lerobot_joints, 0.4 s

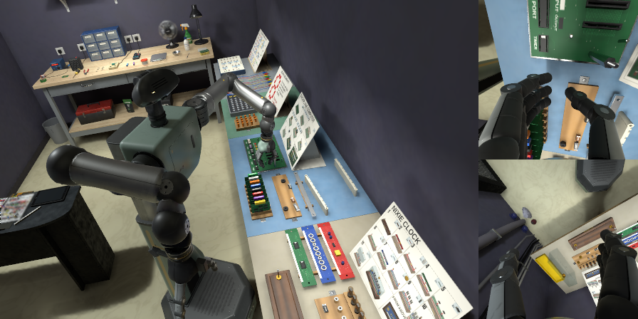R joints -7 139 1 94 -77 48 13, 429 -523 452, 0 0 -100, 0 100 0, 126, tips 0 -75 145, 23 74 147, 0 74 147, -23 74 147. L joints 85 91 -105 122 -76 -5 -33, 301 446 96, -10 -5 -99, 88 46 -11, 21, tips 0 20 145, 23 -19 146, 0 -18 147, -23 -19 146. Torso joints 806. Base. Camera 789 -895 1188, -35 73 -59, 93 34 -13
{"right_j1.pos": -6.8, "right_j2.pos": 138.7, "right_j3.pos": 1.4, "right_j4.pos": 93.8, "right_j5.pos": -77.0, "right_j6.pos": 47.6, "right_j7.pos": 13.3, "right_grip.pos": 100, "right_thumb_x.pos": 0.0, "right_thumb_y.pos": -75.3, "right_thumb_z.pos": 145.1, "right_index_x.pos": 23.0, "right_index_y.pos": 73.6, "right_index_z.pos": 146.7, "right_middle_x.pos": 0.0, "right_middle_y.pos": 73.6, "right_middle_z.pos": 146.7, "right_ring_x.pos": -23.0, "right_ring_y.pos": 73.6, "right_ring_z.pos": 146.7, "left_j1.pos": 85.3, "left_j2.pos": 91.3, "left_j3.pos": -105.2, "left_j4.pos": 122.0, "left_j5.pos": -76.4, "left_j6.pos": -5.0, "left_j7.pos": -32.6, "left_grip.pos": 17, "left_thumb_x.pos": 0.0, "left_thumb_y.pos": 20.2, "left_thumb_z.pos": 144.6, "left_index_x.pos": 23.0, "left_index_y.pos": -18.8, "left_index_z.pos": 146.4, "left_middle_x.pos": 0.0, "left_middle_y.pos": -18.3, "left_middle_z.pos": 146.9, "left_ring_x.pos": -23.0, "left_ring_y.pos": -18.5, "left_ring_z.pos": 146.1, "t1.pos": 806.3, "forward.pos": 0.0, "left.pos": 0.0, "turn_left.pos": 0.0}

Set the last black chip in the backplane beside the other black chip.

{"right_j1.pos": -6.7, "right_j2.pos": 138.6, "right_j3.pos": 1.5, "right_j4.pos": 93.7, "right_j5.pos": -77.3, "right_j6.pos": 47.5, "right_j7.pos": 13.1, "right_grip.pos": 100, "right_thumb_x.pos": 0.0, "right_thumb_y.pos": -75.3, "right_thumb_z.pos": 145.1, "right_index_x.pos": 23.0, "right_index_y.pos": 73.6, "right_index_z.pos": 146.8, "right_middle_x.pos": 0.0, "right_middle_y.pos": 73.6, "right_middle_z.pos": 146.8, "right_ring_x.pos": -23.0, "right_ring_y.pos": 73.6, "right_ring_z.pos": 146.8, "left_j1.pos": 89.9, "left_j2.pos": 70.3, "left_j3.pos": -107.9, "left_j4.pos": 106.0, "left_j5.pos": -76.8, "left_j6.pos": 4.1, "left_j7.pos": -27.3, "left_grip.pos": 17, "left_thumb_x.pos": 0.0, "left_thumb_y.pos": 20.3, "left_thumb_z.pos": 144.5, "left_index_x.pos": 23.0, "left_index_y.pos": -18.9, "left_index_z.pos": 146.3, "left_middle_x.pos": 0.0, "left_middle_y.pos": -17.4, "left_middle_z.pos": 146.1, "left_ring_x.pos": -23.0, "left_ring_y.pos": -18.6, "left_ring_z.pos": 146.1, "t1.pos": 805.7, "forward.pos": -0.1, "left.pos": -0.2, "turn_left.pos": 0.0}
